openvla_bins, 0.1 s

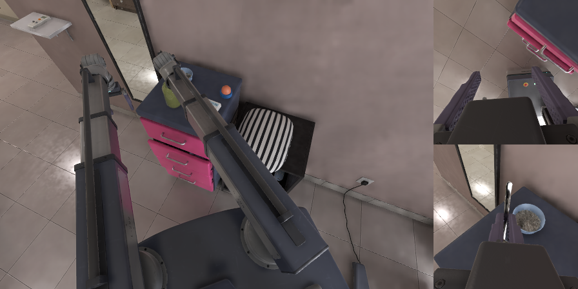R -244 -376 913, -25 -37 90, 95 -26 16, 6. L -432 -158 900, 0 52 85, 95 -26 16, 80. Camera 799, 0 -52 -85

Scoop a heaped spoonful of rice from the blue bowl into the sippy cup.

129 126 118 139 125 129 0 128 128 128 128 128 128 255
